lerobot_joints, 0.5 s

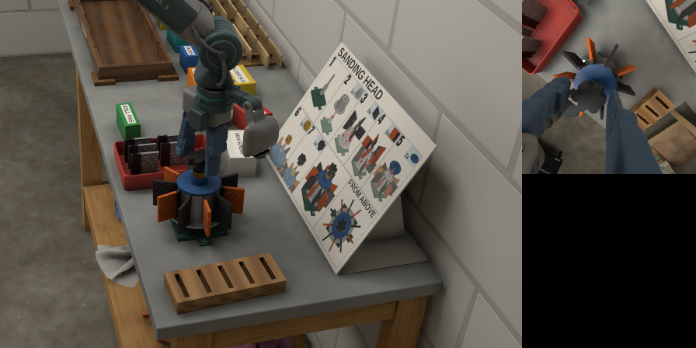R joints 6 47 83 0 49 145, 664 -72 146, 0 0 -100, 48 -88 0, 60. Torso joints 281. Camera 291 -1296 993, 30 78 -55, 95 -31 8
{"j1.pos": 6.4, "j2.pos": 47.5, "j3.pos": 83.4, "j4.pos": -0.2, "j5.pos": 49.1, "j6.pos": 145.4, "grip.pos": 66, "t1.pos": 280.6}

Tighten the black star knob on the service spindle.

{"j1.pos": 4.0, "j2.pos": 48.5, "j3.pos": 81.1, "j4.pos": 0.0, "j5.pos": 49.8, "j6.pos": 81.6, "grip.pos": 66, "t1.pos": 280.6}
